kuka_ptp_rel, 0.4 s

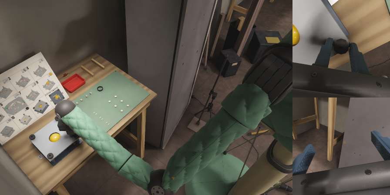R joints -44 21 -20 101 164 -29 -7, 243 -120 693, 80 58 -14, 59 -73 34, 110. L joints 7 42 12 91 40 -105 129, 635 708 937, 0 0 -100, -67 -74 0, 33. Torso joints 890. Base. Camera -17 894 1983, 44 -45 -78, -70 -72 3

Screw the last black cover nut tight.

L: PTP_REL {A1 -0.22, A2 -0.09, A3 0.17, A4 0.30, A5 -0.15, A6 0.22, A7 0.43}
L: GRIP(0.0)
